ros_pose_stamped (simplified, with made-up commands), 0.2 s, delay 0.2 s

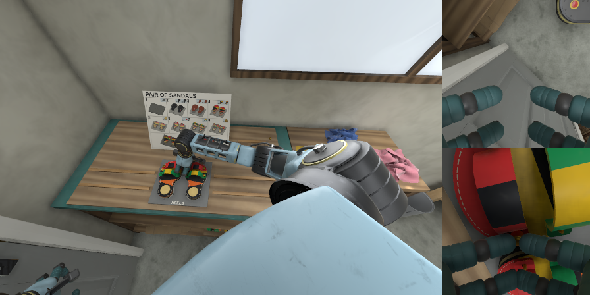R 517 -160 890, 16 12 -98, -58 82 1, 2, tips 19 -8 108, 19 10 108, -19 5 108, -19 -4 107. L 343 315 961, 17 0 -98, -98 0 -17, 22, tips 19 19 109, 19 -19 109, -19 -19 109, -19 19 109. Base. Head -40 53. Camera 109 -47 1564, 46 -39 -80, -64 -77 0
right_pose: {position: {x: 0.5173, y: -0.1605, z: 0.8897}, orientation: {x: -0.300, y: 0.949, z: 0.034, w: 0.095}}
right_gripper: {position: 0.0020}
right_thumb: {thumb_x: 0.0185, thumb_y: -0.0081, thumb_z: 0.1080}
right_index: {index_x: 0.0186, index_y: 0.0101, index_z: 0.1081}
right_middle: {middle_x: -0.0186, middle_y: 0.0047, middle_z: 0.1076}
right_ring: {ring_x: -0.0186, ring_y: -0.0044, ring_z: 0.1073}
left_pose: {position: {x: 0.3432, y: 0.3155, z: 0.9609}, orientation: {x: -0.703, y: 0.706, z: -0.061, w: 0.062}}
left_gripper: {position: 0.0215}
left_thumb: {thumb_x: 0.0186, thumb_y: 0.0189, thumb_z: 0.1091}
left_index: {index_x: 0.0186, index_y: -0.0188, index_z: 0.1089}
left_middle: {middle_x: -0.0186, middle_y: -0.0185, middle_z: 0.1086}
left_ring: {ring_x: -0.0186, ring_y: 0.0186, ring_z: 0.1086}
base: {forward: 0.0000, left: 0.0000, turn_left: 0.000}
head: {pan: -0.697, tilt: 0.926}

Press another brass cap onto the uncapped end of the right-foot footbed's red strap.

right_pose: {position: {x: 0.5169, y: -0.1606, z: 0.8941}, orientation: {x: -0.300, y: 0.948, z: 0.035, w: 0.098}}
right_gripper: {position: 0.0000}
right_thumb: {thumb_x: 0.0186, thumb_y: 0.0062, thumb_z: 0.0957}
right_index: {index_x: 0.0186, index_y: -0.0109, index_z: 0.0880}
right_middle: {middle_x: -0.0186, middle_y: -0.0140, middle_z: 0.0888}
right_ring: {ring_x: -0.0186, ring_y: 0.0142, ring_z: 0.0887}
left_pose: {position: {x: 0.3430, y: 0.3152, z: 0.9614}, orientation: {x: -0.703, y: 0.706, z: -0.061, w: 0.063}}
left_gripper: {position: 0.0213}
left_thumb: {thumb_x: 0.0186, thumb_y: 0.0189, thumb_z: 0.1090}
left_index: {index_x: 0.0186, index_y: -0.0194, index_z: 0.1087}
left_middle: {middle_x: -0.0186, middle_y: -0.0182, middle_z: 0.1085}
left_ring: {ring_x: -0.0186, ring_y: 0.0182, ring_z: 0.1085}
base: {forward: 0.0000, left: -0.0001, turn_left: 0.000}
head: {pan: -0.695, tilt: 0.926}
